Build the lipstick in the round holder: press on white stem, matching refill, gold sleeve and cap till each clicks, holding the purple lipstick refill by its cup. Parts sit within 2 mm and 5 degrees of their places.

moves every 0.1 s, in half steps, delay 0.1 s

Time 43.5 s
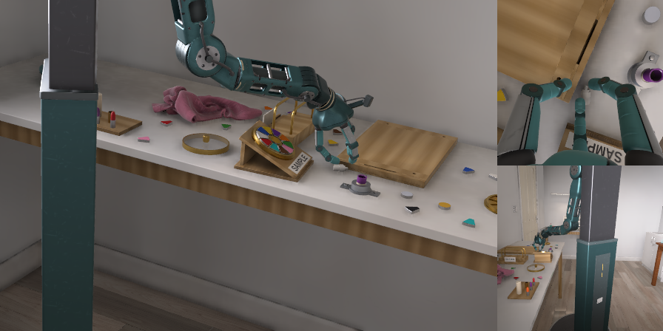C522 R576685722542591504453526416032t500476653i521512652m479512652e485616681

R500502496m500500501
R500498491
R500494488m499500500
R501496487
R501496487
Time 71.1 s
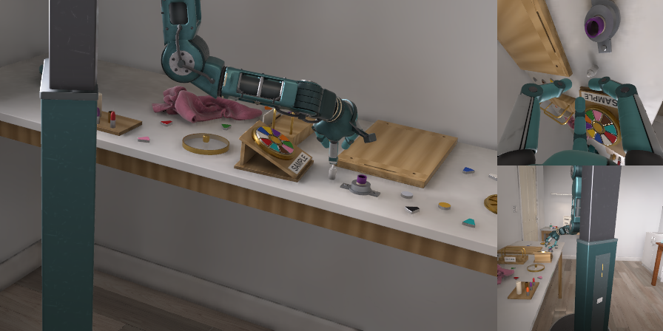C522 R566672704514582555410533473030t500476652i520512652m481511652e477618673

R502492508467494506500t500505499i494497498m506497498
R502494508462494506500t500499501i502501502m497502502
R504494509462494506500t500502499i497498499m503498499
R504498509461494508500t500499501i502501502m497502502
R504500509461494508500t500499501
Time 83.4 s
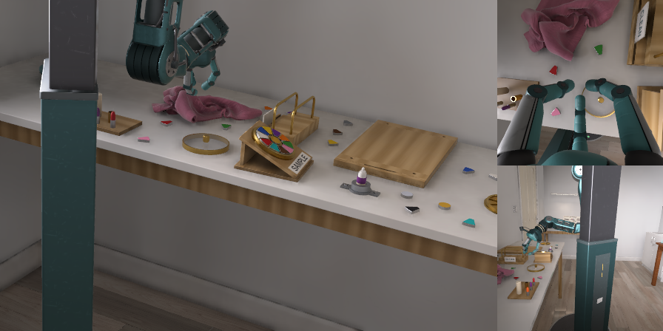C522 R476658758504590543569529433022t500481653i516510653m484509652e464617660

R407502514487464499500
R412502510487464499500
R417504509486464497500
R421504506487466495500
R424504505485466494500
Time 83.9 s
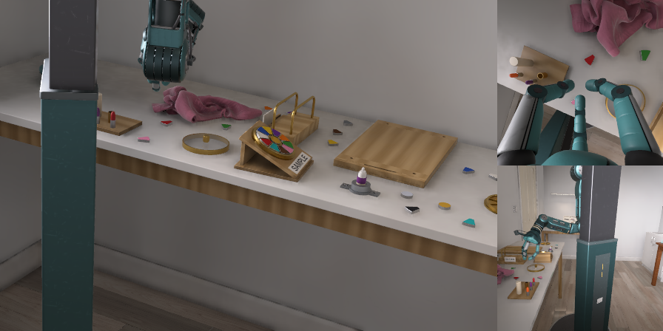C522 R452659761495595532588519456022t500481653i516510653m484509652e468618671

R427506503485466494500
R429506504483466493500
R433508501483466493500
R436508503483466493500
R439512502483466493500
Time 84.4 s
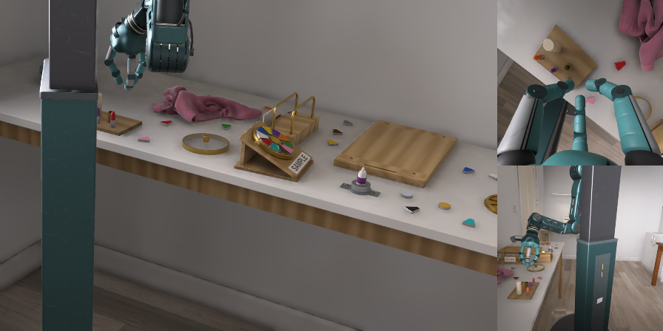C522 R435661761494598517598509480022t500481653i516510653m484509652e467618684

R442516502484466491500
R446522502484468491500
R453526501486472492500
R469528501490482497500
R487528499496490500500
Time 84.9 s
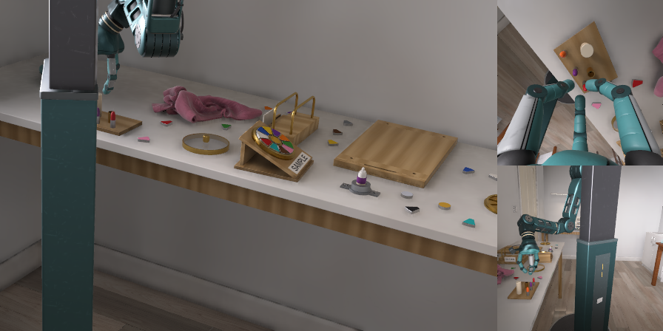C522 R419667761500600501599500511022t500481653i516510653m484509652e459613701

hold
R501506498500500500500
hold
hold
R499510502500498500500
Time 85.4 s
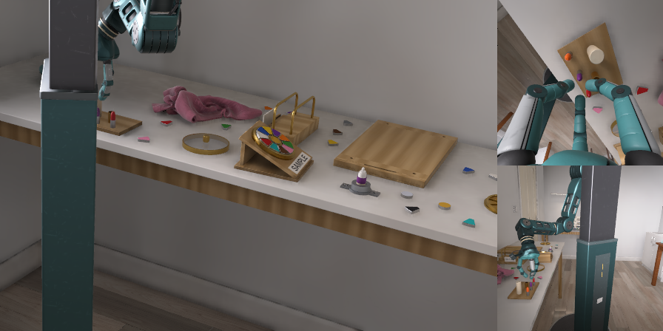C522 R419670761500600500599500513022t500481653i516510653m484509652e458613702

R499524502500496500500
R500538500
R501550498
R500548500
R500540500
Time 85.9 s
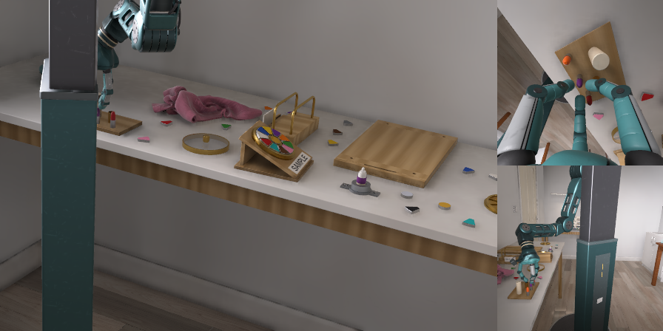C522 R419679761500600500599500515022t500481653i516510653m484509652e458613703

R499532502
R500524500
R500516500
R500512500
hold
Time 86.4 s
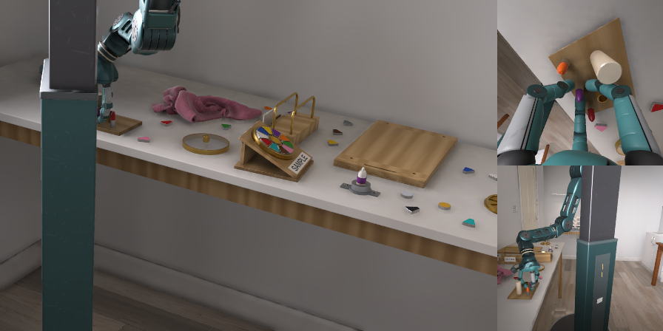C522 R418686762500600500599500515022t500481653i516510653m484509652e457612704

hold
hold
Rt500506500i495497500m504498500
hold
Rt500506500m504497500
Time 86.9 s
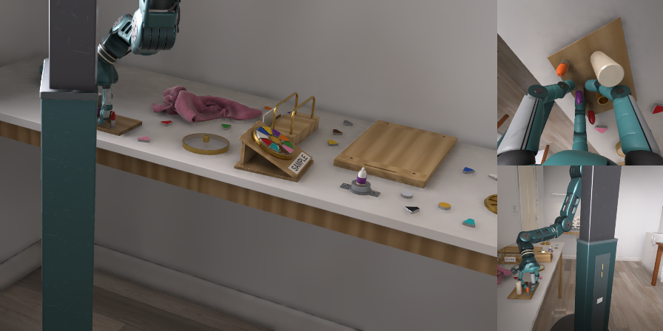C522 R418686762500600500599500515015t500485653i514508653m486508653e457612704

Rt500506500i495497500m505497500
Rt500502500i495497500
Rt500502499i498499499m502499499
Rt500506497i493496496m507496496
Rt500511494i489493492m512493492
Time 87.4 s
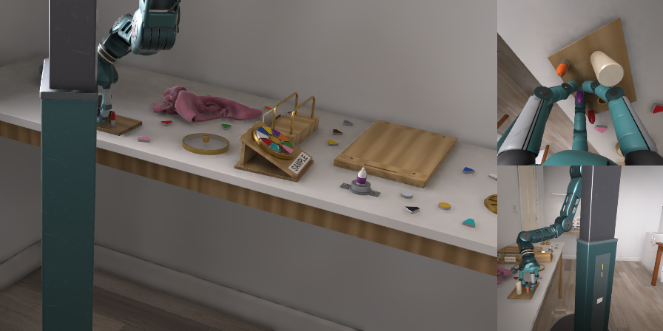C522 R418686762500600500599500515011t500487653i511506654m488507653e457612704

Rt500509496i490494494m511494494
hold
R500494500t500508496
R501482498
R505466498502502501500
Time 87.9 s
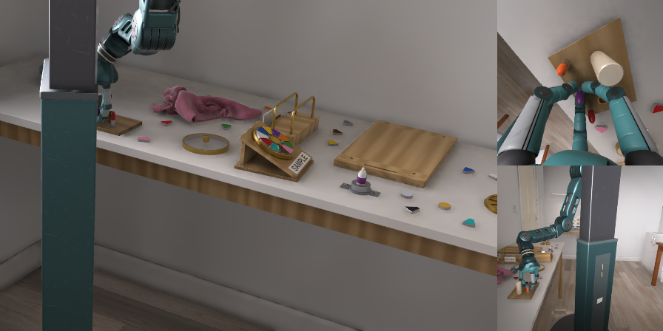C522 R418685762500600500599500515009t500488653i510506653m488507653e457612704

R513450498503504502500
R531440499509508505500
R557438497516516509500
R580444497522524510500t500510495i488493493m512493493
R593456497525526509500t500511494i487493492m513492492
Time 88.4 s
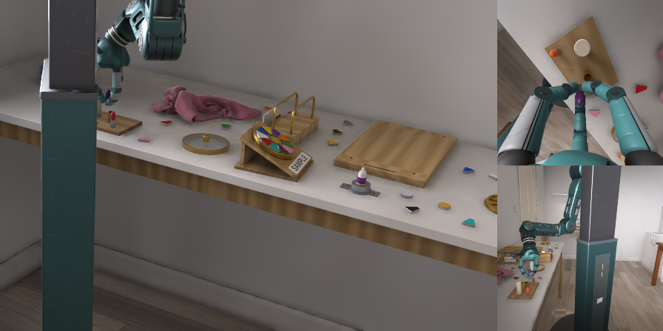C522 R429670761495599511600505504008t500488653i510506653m488507652e464616691

R600466497526526507500i486492492m514492492
R605474497526526507500
R606480495523526504500
R607484493522526498500
R609486490519524495500
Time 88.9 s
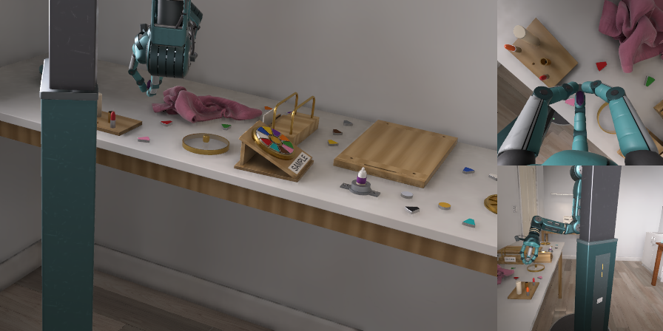C522 R453663761494595532598512485008t500488652i510506652m488507652e468618676

R610488488517522494500
R607492484513522493500
R607494482509522491500
R607494477509522489500
R607494473505522487500
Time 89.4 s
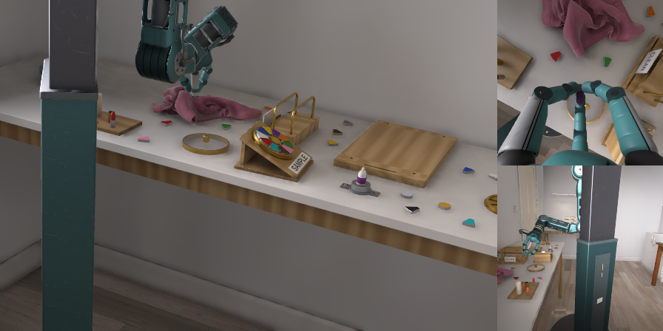C522 R482660757506589544594510467008t500488652i510506652m488507652e465618668

R605496467502522488500
R605496465500522488500
R603498459497522489500
R601498456496522491500
R598498452493522492500
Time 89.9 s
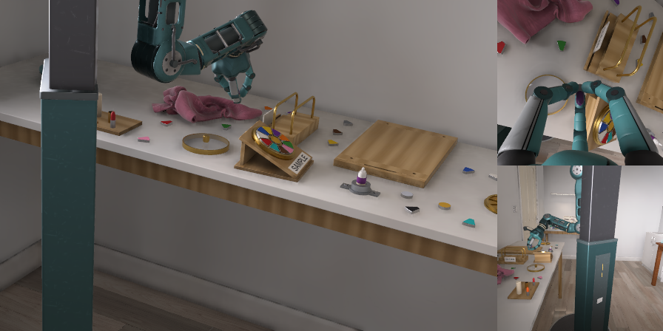C522 R510659747523588543586502449008t500488652i510506652m488507652e464618669

R597498449492522493500
R595498445491522495500
R592498442490522497500
R590500438488522500500
R587500434486524504500
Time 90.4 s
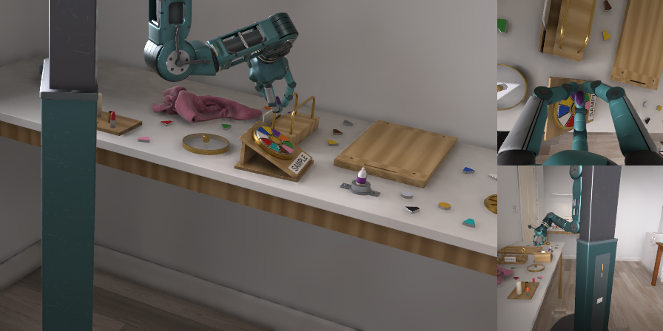C522 R535659733534589531575495434008t500488652i510506652m488507652e469618674

R587500432487524507500
R585502431488524509500
R585504431488526514500t500510495i488493492m513492492
R585504431487528518500t500511495i486492492m514491492
R582506431490528522500
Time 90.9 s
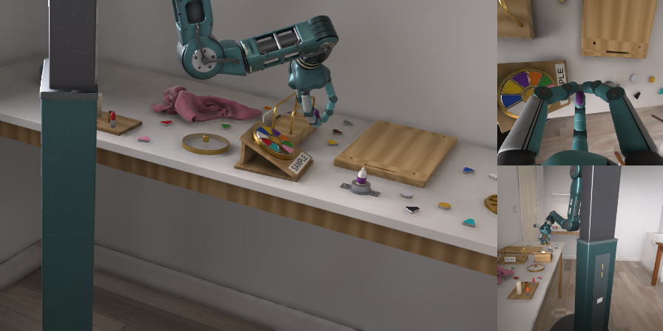C522 R559660712528595512557494418008t500488652i510506652m488507652e489616678

R578508434491526525500
R574512438493526526500
R571516443493526526500
R561524449493524524500
R550530459494520522500
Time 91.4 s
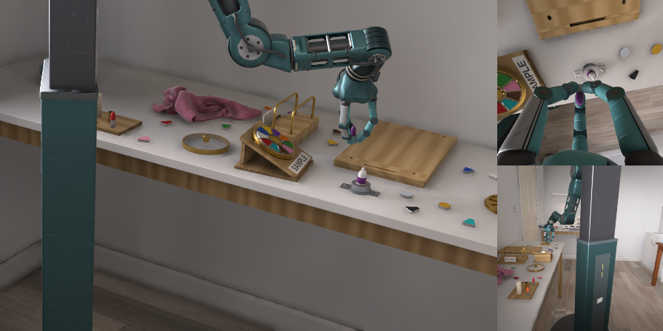C522 R576663697509600502539499408008t500488653i510506652m488507652e510608676

R534534473497514514500
R514532487499506506500
R500526496
Rt500509496i488494493m512492493
Rt500507496i490495494m510494494
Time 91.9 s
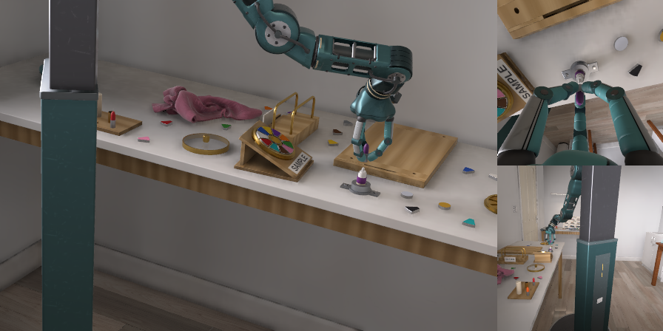C522 R582670692500600500531500405008t500488653i510506652m488507652e523599674

hold
hold
R502506501502500501500t500512494i485492491m515490491
R502510501503500502500t500517491i479489486m521487486
R502518501503500502500i479488486
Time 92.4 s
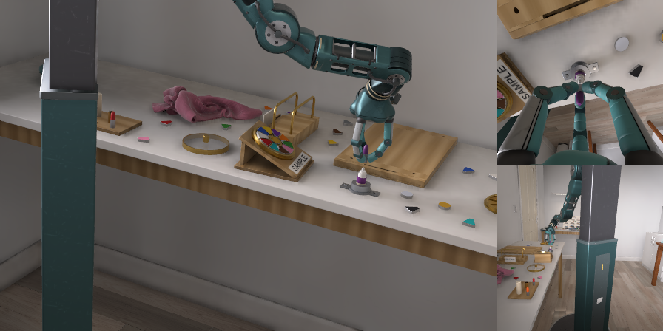C522 R582671692499600501531502405008t500488652i510506652m489507652e524598674

R500526500m521487485
R500524500m521487485
R500518500m521487485
R500516500
R500516500
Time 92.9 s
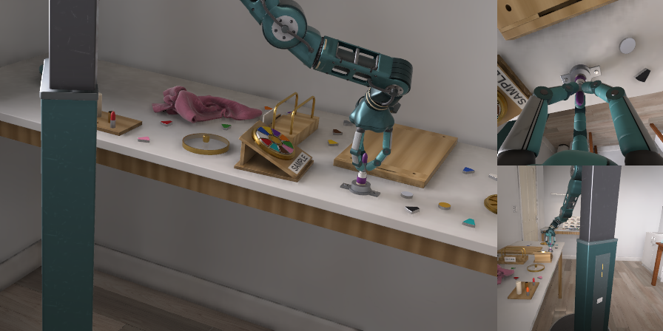C522 R582677692499600502531503405007t500489652i510506652m489506652e527595674

R498520499t500519489i476487483m523486483
R498522499t500521488i474485481m526484481
Rt500524485i472484477m528484478
Ri472484478
R498510499
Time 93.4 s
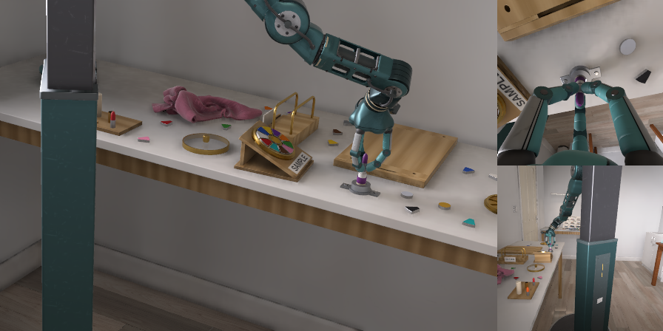C522 R582677692500600503531503405007t500489652i509505651m489506651e529594674

R498500499
R500492500
R500486500
R498486499t500521488i474485481m526485482
Rt500516491i479488486m521488487
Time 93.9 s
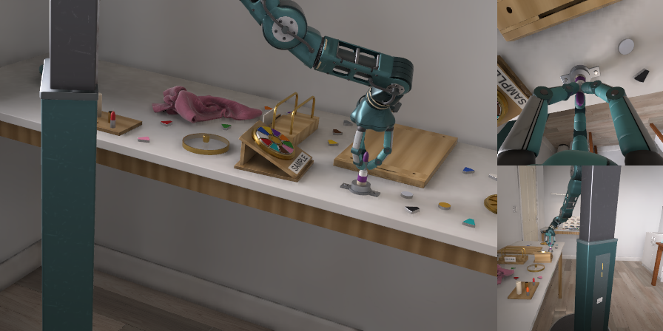C522 R582675692499600502531502405007t500489652i510506652m489506651e526596674

hold
Rm521488486
R500502500
R500510500
R500518500t500513494i484491490m517491490
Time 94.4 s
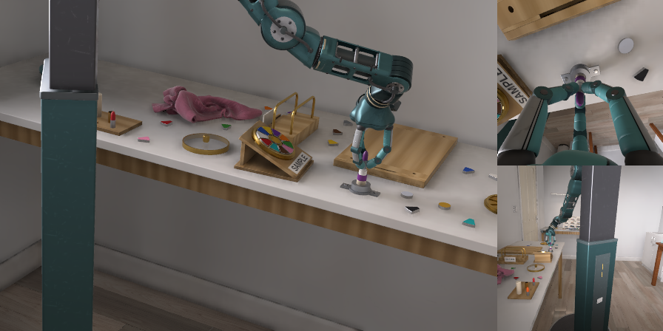C522 R582675692499600502531502405007t500489652i510506652m489507652e526596674

R500514500t500504498i494497497m506497497
Rt500499500i501500500m499500500
Rt500499500i501501500m499501500
Rt500498500i501501500m498501500
Rt500498500i502501500m498501500
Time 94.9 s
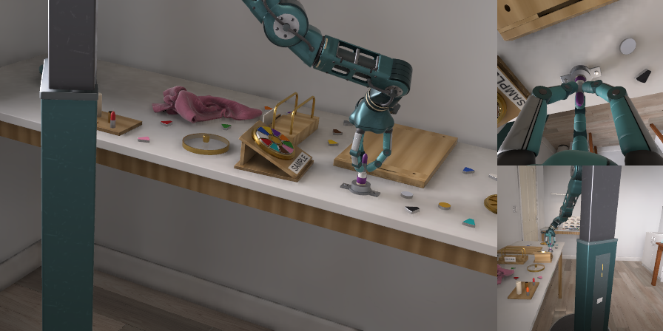C522 R582677692499600502531503405012t500486652i512507652m487508652e527595674

Rt500494500i505503500m495503500
Rt500494500i506503500
Rm497502500
hold
R500498500
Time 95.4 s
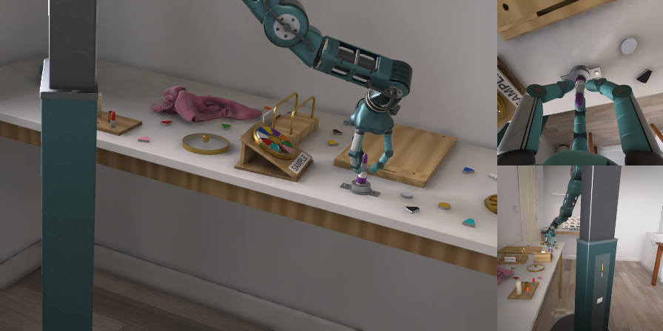C522 R582677692499600502531502405024t500480652i517510652m482510652e527595674

R500488500
R500476500
R500460500
R497448501
R490450506502498497500
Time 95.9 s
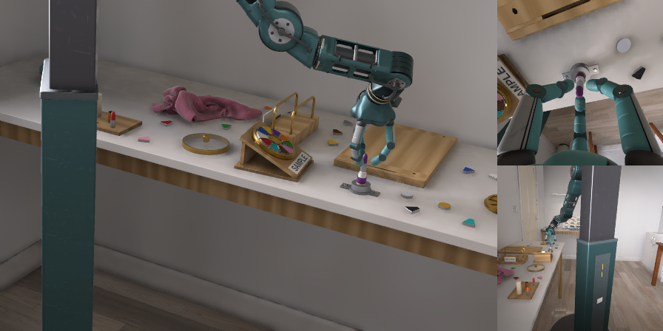C522 R582671692499600502531502405024t500480652i518510652m482510652e525597674

R477460512501494494500t500499500i501500500
R451470523502486488500
R427476532503478479500
R410484539505474475500
R403488542505472475500
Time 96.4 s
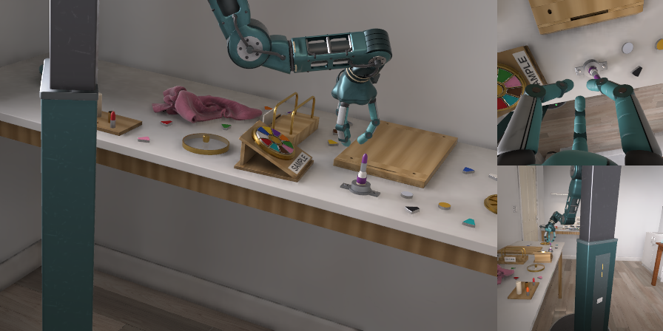C522 R571662698511599505542500409025t500479652i518511652m482510652e509608675

R401490545505470475500
R401492545507470476500
R401494545508470477500
R398496546509470480500
R397496545510468483500
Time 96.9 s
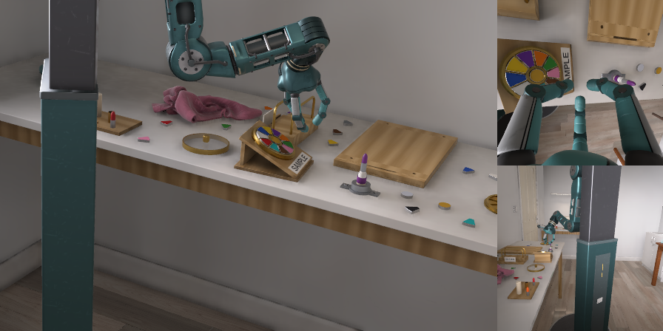C522 R543659711531593517566492425025t500479652i518511652m482510652e473618675

R397496545511468485500
R398498546511468488500
R398500546511468492500
R398500546511466497500
R398500546509466500500
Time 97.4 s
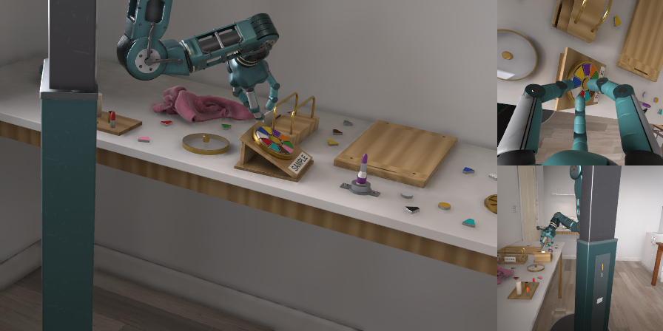C522 R518659723534588533582490444025t500479652i518511652m482510652e455617668

R400500547507466504500
R400500547504466509500
R400502547500466512500
R402502548497466510500
R401504550492466509500
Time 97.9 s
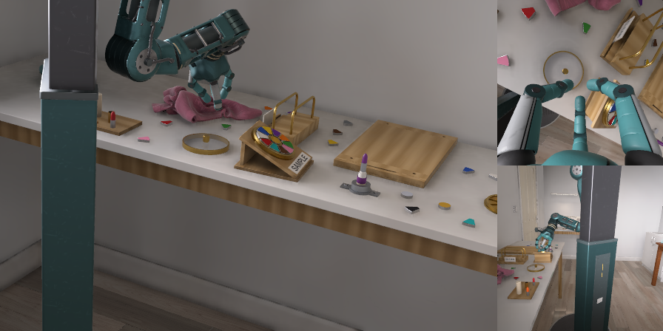C522 R489659737515588544597496475025t500479652i518511652m482510652e454616657

R400504552490466510500
R400504552485466510500
R400504552482466508500
R400506552477468503500
R400508552477470501500
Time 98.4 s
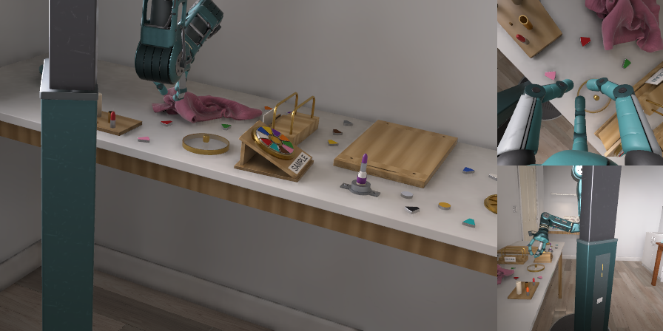C522 R462660749498594533600500505025t500479652i518511652m482510652e467618668

R403510551476470498500
R405510550474470497500
R406512548473470494500
R409516548474472493500
R419520542479476493500
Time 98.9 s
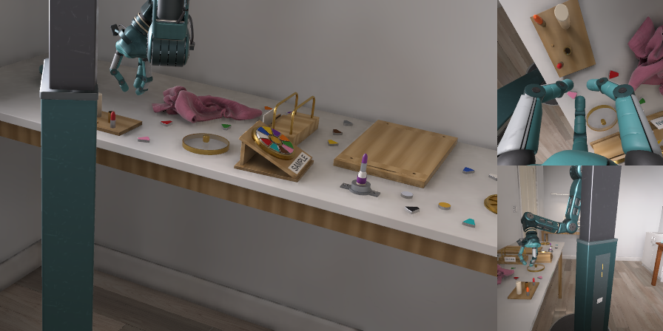C522 R437664761498600509595499531025t500479652i518511652m482510652e465615696

R432524535482480495500
R459526520489486496500
R483524509
R498516499
hold
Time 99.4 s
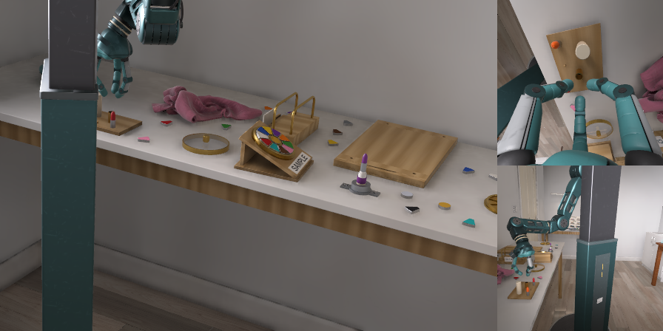C522 R427670766501600500591499541025t500479652i518511652m482510652e459610709

hold
hold
R499510502499500502500
R499522502
R499536502
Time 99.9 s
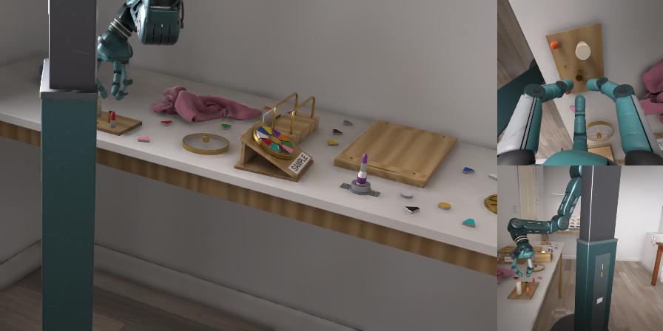C522 R427672766500600500591500541025t500479652i518511652m482510652e459610709

R500546500500498500500
R500546500
R500538500
R500528500
R500522500
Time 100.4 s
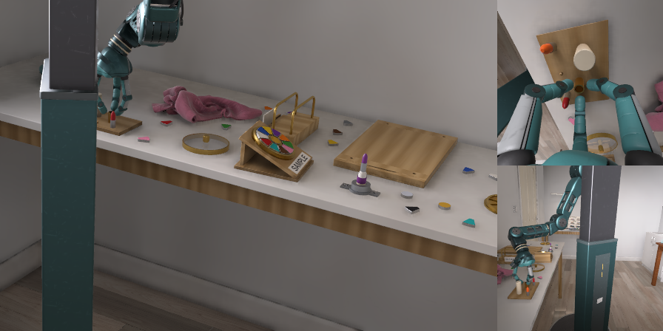C522 R427682766500600500591500541025t500479652i518511652m482510652e459609711

R500516500
R500510500
hold
R500502500
hold
hold
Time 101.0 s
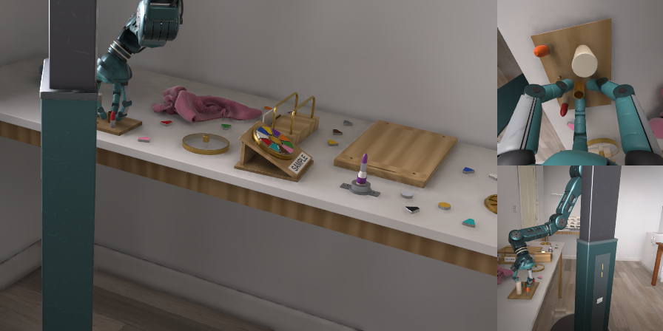C522 R427685766500600500591500541025t500479652i518511652m482510652e459609712

Rt500503500i498499500m502499500
Rt500505500i496498500m504498500
Rt500505500
Rt500505500i496498500m504498500
Rt500505500i496498500m504498500
Rt500505500i496498500m504497500
Rt500502499i497499499m503498499
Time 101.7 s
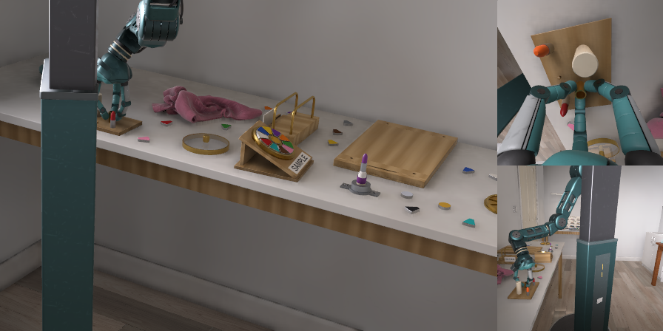C522 R427685766500600500591500541015t500485653i514508653m486508653e459609712

Rt500506496i492496495m508495495
Rt500510494i487493492m513492492
Rt500511494i487492492m514492491
R500498500
R500488500
